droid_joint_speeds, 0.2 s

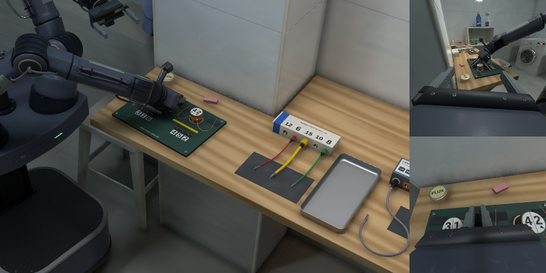R joints -46 66 -4 65 50 38 94, 445 351 876, -5 79 -62, 100 6 0, 14. L joints 22 -38 -77 131 42 84 40, 150 384 995, 97 -23 -7, -23 -97 -12, 110. Torso joints 399. Camera 1504 -781 2099, -48 57 -67, 75 66 3

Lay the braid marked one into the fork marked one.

[0.00, 0.00, 0.00, -0.01, 0.00, 0.01, 0.01, 0.90, 0.00, 0.00, 0.00, 0.00, 0.00, 0.00, 0.00, 0.00, 0.000]
